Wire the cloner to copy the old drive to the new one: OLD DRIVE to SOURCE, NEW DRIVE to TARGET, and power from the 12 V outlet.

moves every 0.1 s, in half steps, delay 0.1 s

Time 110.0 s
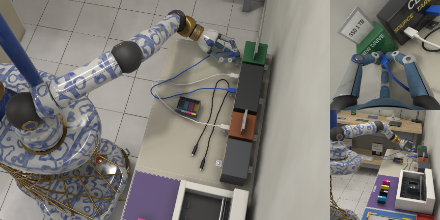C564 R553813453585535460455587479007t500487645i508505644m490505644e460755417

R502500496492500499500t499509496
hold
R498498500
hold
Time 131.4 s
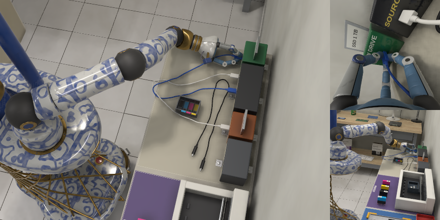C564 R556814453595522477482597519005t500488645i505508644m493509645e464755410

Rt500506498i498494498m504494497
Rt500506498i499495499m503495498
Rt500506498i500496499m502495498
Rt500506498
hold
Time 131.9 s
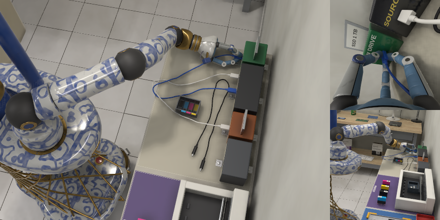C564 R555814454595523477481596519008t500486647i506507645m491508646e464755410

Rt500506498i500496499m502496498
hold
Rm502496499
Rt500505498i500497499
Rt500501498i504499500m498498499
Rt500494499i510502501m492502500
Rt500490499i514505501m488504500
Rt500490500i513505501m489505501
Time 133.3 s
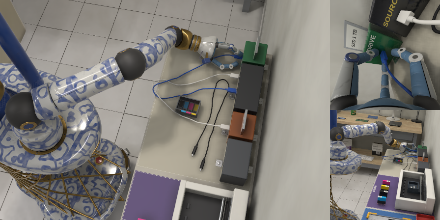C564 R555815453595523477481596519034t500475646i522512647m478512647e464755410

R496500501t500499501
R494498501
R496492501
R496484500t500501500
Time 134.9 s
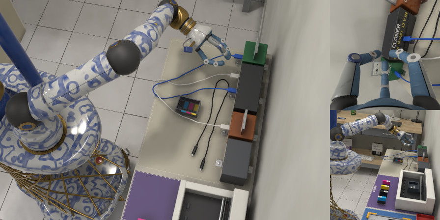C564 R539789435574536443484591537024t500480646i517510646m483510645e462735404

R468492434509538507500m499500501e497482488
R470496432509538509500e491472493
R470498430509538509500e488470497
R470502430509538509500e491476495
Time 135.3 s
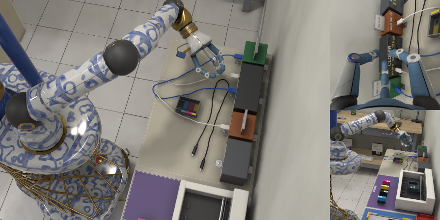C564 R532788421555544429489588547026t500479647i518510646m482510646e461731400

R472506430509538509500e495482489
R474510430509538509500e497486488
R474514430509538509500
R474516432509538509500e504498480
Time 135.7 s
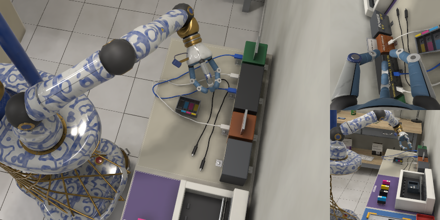C564 R526790406532552421497584554026t500479647i518510646m482510646e459726398

R476520433509538509500e504500480
R478524433509536509500
R480530433509536509500
R484536436509536509500
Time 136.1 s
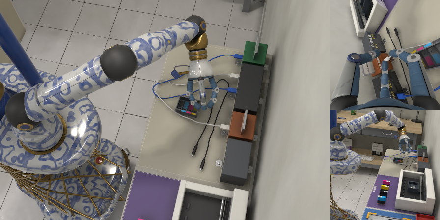C564 R520794393508558419506581559026t500479647i518510646m482510646e460726393

R485542440509536509500
R488544446507536509500e516534484
R491542457507532507500e515534490
R495538471505524505500
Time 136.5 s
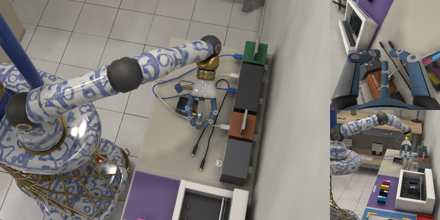C564 R517803381484563424517578561026t500479647i518510646m482510646e464732388

R496526481504514502500
R499514490
R500506496500502500500
R500502498
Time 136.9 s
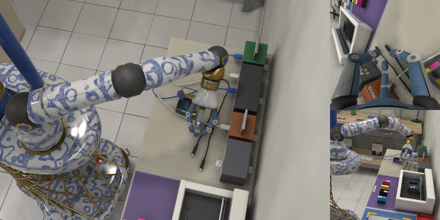C564 R516808377476564427521577561026t500479647i518510646m482510646e466737386

hold
hold
hold
R499504494
R498510486
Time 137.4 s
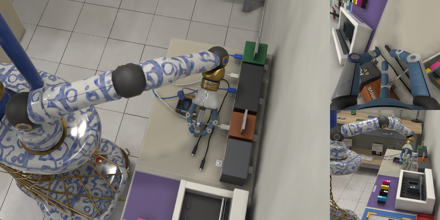C564 R516808377475564427521577561026t500479647i518510646m482510646e466737386

R497518473502502500500
R496526465
R494532463500504500500
R494534467500504500500
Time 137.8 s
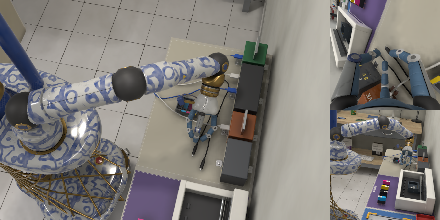C564 R515812373475565428522576561026t500479647i518510646m482510646e467737383

R495532475
R496526481
R497518490
R499510496t500503500i498499500m502499500
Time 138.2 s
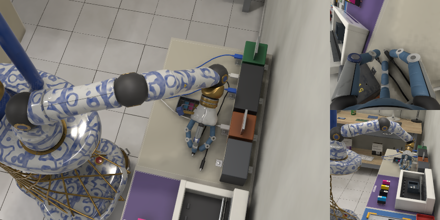C564 R514819367473564428523576560026t500479647i518510646m482510646e468740380

R498506500t500508500i493496500m507496500
R498506500t500503500i499500500m501500500
R498506500t500505498i494497498m507498498
Rt500509495i488494494m512495494
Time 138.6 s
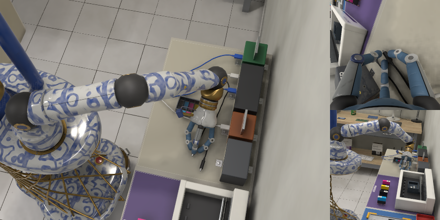C564 R514820367473565428523576560016t500484647i514507646m485507646e468740380

R500504500t500512495i485493493m515493493
Rt500509496
R500502500m512496494
hold
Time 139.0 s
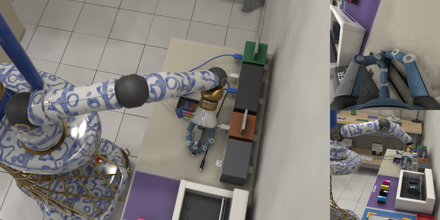C564 R514821367473565428523576560004t500493643i511503644m489503644e468741380

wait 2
R500498500
R500494498
R498490498
R497478494
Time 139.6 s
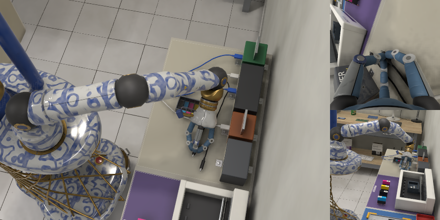C564 R514820366473565428523576560004t500493642i511503644m489503644e468741380

R497464492500496500500t500502499
R497450492500484502500i488497494m513498494
R497440492500474502500
R495436493500466500500e466424480
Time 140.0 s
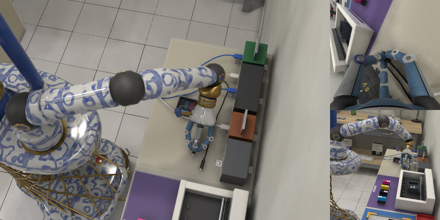C564 R514813365479564426518577562004t500493642i511503644m489503644e466734378

R494434497500462500500
R495434505500462500500
R498434514502462502500i487497493
R499438522502462502500
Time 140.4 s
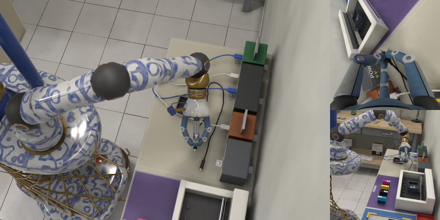C564 R513799365499564423501577564004t500493642i511503644m489503644e458718375

R502442531500462500500i487498493
R503450543500462500500
R504458549500462500500
R508466553500460500500
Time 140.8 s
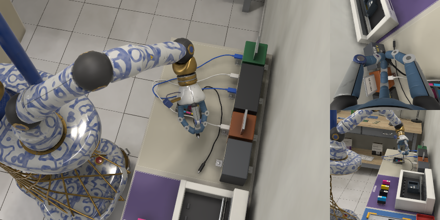C564 R514788372520564426483576562004t500493642i511503644m489503644e449706375

R509474558500460500500m513497493e476476501
R511482562502460500500
R511488560502460500500
R513492562500460500500
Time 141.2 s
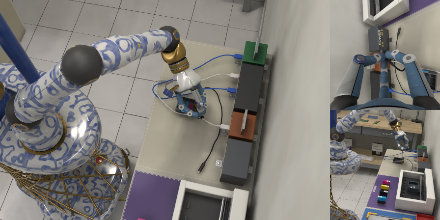C564 R517783385541564435466576555004t500493642i511503644m489503644e443701376

R513496562500462500500
R517502560502462500500
R519508559502460500500
R521514557500460500500
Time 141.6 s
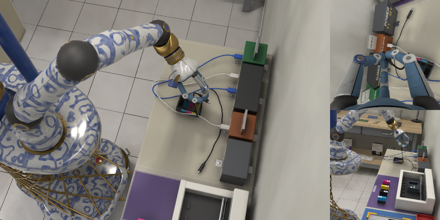C564 R520782398557564449452576543004t500493642i511503644m489503644e441699378

R524520553500460500500
R531526542502460500500
R537532527502460500500e517514478
R540536505502462500500
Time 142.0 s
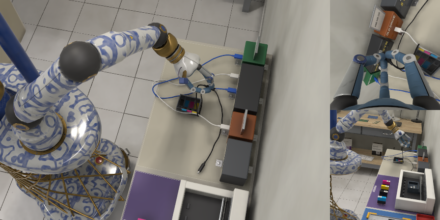C564 R527787409569564467442577528004t500493642i511503644m489503644e442700378

R540536487502466500500
R531528478502476500500
R523520479500486500500
R516512486
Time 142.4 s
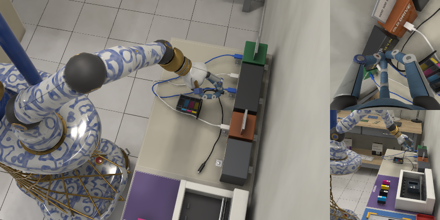C564 R534793407574565482437576515004t500493642i511503644m489503644e445702372

R511506493
R504502497
hold
hold
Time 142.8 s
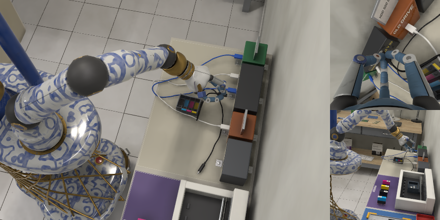C564 R536795406575565483437576514004t500493642i511503644m489503644e446704371

hold
Rm514498493
Rt500501500
hold
Ri486498493
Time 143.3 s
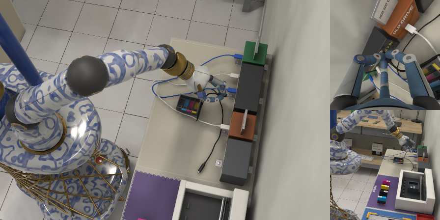C564 R536795406575564483437576514004t500493643i511503644m489504644e446704370

R502500500
R512498497
R527496495
R546494489
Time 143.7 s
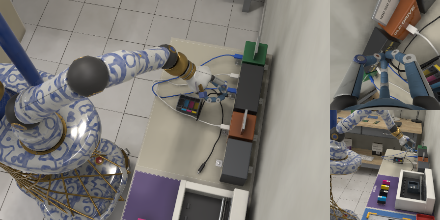C564 R538794405575564483437576514004t500493643i511503644m489504644e447704370

R558494487
R552504490m513497493
R533514496i486499493
R510518499
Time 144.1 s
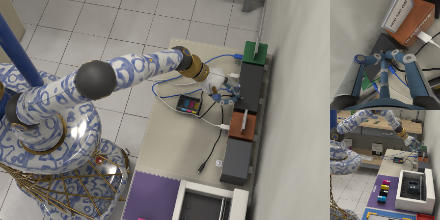C564 R548795403574565483437576514004t500493643i511503644m489504644e450708370

R494516501
R490512501
R496510501
hold
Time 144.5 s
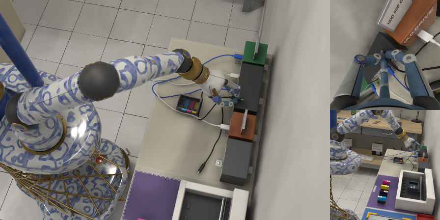C564 R548798403575564483437576514004t500493643i511503644m489504644e452710370

R500506500i490498495m510498495
R498506500501498506500i496500499m504500499
R498506500503498510500t500499500i500501500m500501500
R496506500504500515500i501502500m499502500e501506488
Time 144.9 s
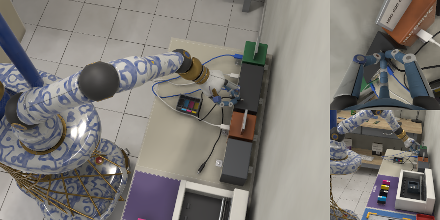C564 R547798403573566484436575514005t500492643i511502644m489503644e452710370

R496508501504500515500t500499500i501503500m499502500
R494508501502500514500t500499499i501503500m499503500
R494508501502500514500t500500499i501503500m499503500
R494506501502500514500m499503500
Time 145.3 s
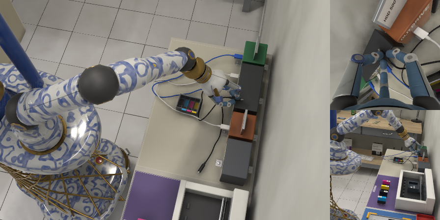C564 R546798404567573485429569516012t500486644i513504645m487504644e452711369

R494506499504500513500t500505498m499501500
R496506500503500508500
Rt500508497m501499500
Rt500500501i501504502m499503502
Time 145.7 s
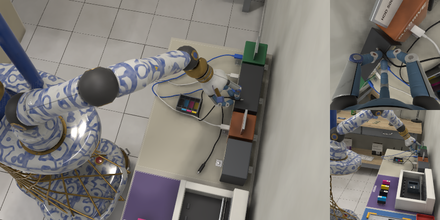C564 R545798404563577487425564517015t500484645i514505644m486506644e452711367

Rt500503499i496500499m504500499
Rt500502499
Rt500498501i502502501m498502501
Ri504503502m496503502
Ri505504503m495504503
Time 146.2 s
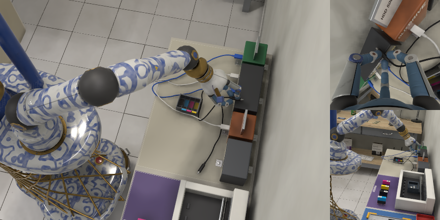C564 R545799404562577487425564517015t500482646i512507645m488507645e452711367

R502504500i502502501m498502501
Rt500500501i501500500
hold
R502504498500500502500
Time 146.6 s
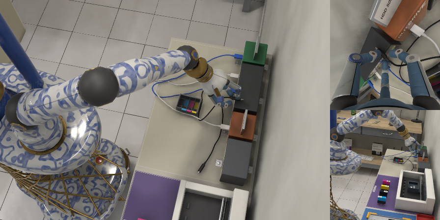C564 R545799404562577487425564517022t500481646i516510647m484510647e452711367

hold
R502506498498500498500
R500508500499500494500
Rt500501500i496498500m504497500
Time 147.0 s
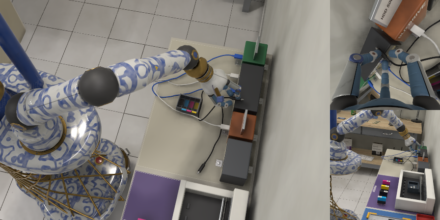C564 R545799404563577486425564517022t500481647i516509646m484510647e452711368

Rt500502499
Ri496498500m504497500
Ri496498500m505497500
Ri496498500
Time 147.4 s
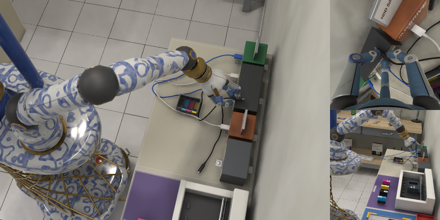C564 R545799404565575486427566516018t500479647i513507647m487507647e452711368

Rt500505498i497499498m503498498
Rt500508497i494497496m505497496
hold
R500502498500500500500i496497497
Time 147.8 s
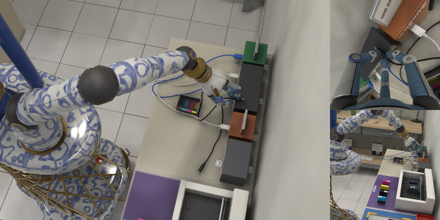C564 R545799404565575486427566516013t500480647i510506646m491505646e452711368

R498498498500500498500m503498498
R492488499503502494500
R484476502503502488500i496497498
R471476505504500486500t500505498i495496498m505497498
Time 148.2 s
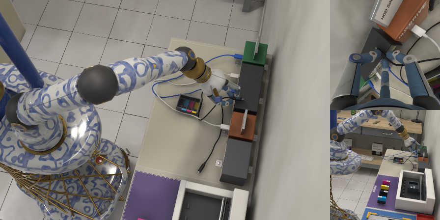C564 R545798404566574487428568517010t500482646i510506645m491505645e451709368

R457486509504500486500t500504498i493497497m506496497
R451506508504502486500t500505498i492496496m507495496
R455526509502502484500t500506497i491496495m508495495
R465542508502502484500t500507497i490496495m510495495
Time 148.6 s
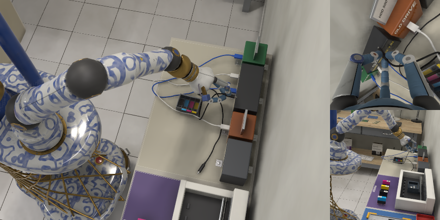C564 R537795406573567488436574519007t500485645i509505645m492504645e446704369

R477552505504500486500t500508497i490496494m511495494
R487554504504500486500t500509496i489494493m511494493
R500552502503500488500t500510496i488493493m512493493
R510542499503500490500t500511495i487493492m513492492
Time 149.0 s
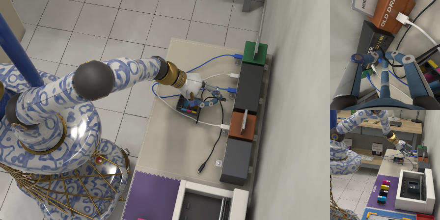C564 R532805407580559489444580521006t500486645i508504645m493504645e450709370

R517530494i486493491m514492491
R517518494t500512494i484492490m515491490
R512508497t500513493i483491489m516491489
R506502499t500514493m517490488
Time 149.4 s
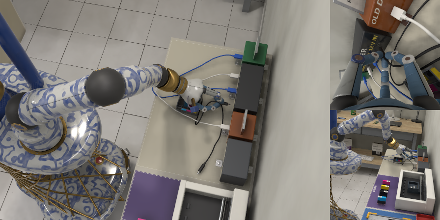C564 R535812406582556489448582522005t500486645i508504645m493504645e456715369

hold
hold
hold
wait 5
R500500498499502496500
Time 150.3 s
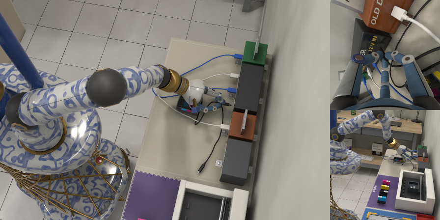C564 R536812406582556489448582522005t500487645i508504645m493504645e456716369

R500500498497502492500
R502500498497502492500
R502500496497502492500
R502500498497502494500
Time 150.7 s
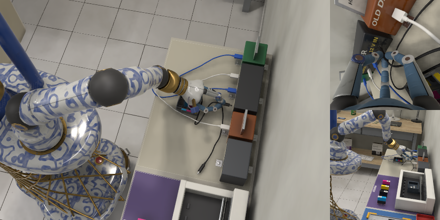C564 R536812405585551487452585522005t500487645i508504645m493504645e457717370

R502500498499502496500
R504500499
R504502499
R506504501
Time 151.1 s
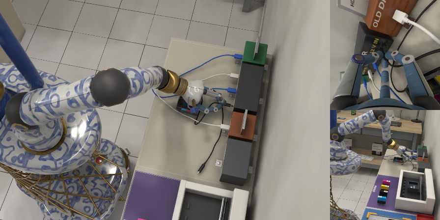C564 R537812405586549486454586521005t500487645i508504645m493504645e458718371

hold
R504502500
R506502499e505508493
R508504499
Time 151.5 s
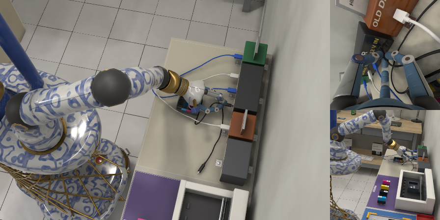C564 R538812405586549486454586521004t500487645i508504645m493504645e458719371

R508506497
hold
hold
hold
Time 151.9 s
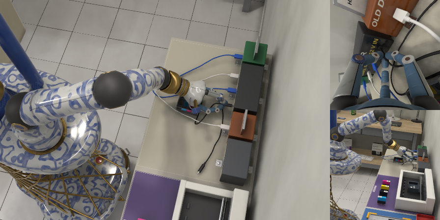C564 R538813405586549486455586521004t500487645i508505645m493505645e459720370

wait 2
R506502499t500519489i476486481m524485481
R508502499t500521487i474485479m526484478
Ri473485478
R510500497
R510502497
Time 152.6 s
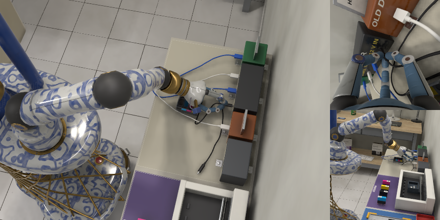C564 R539813405586549486455587521004t500488644i508505645m494505645e459720370

R511506495
R510510497
R510510497
R510506497
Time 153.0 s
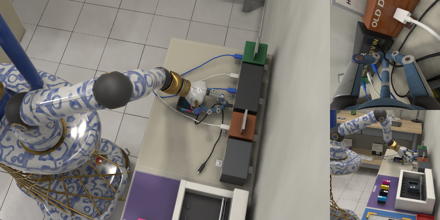C564 R539814405586549486455587521004t500489644i508505645m493506645e459721370

R510502497
R510500497
R511500495
hold
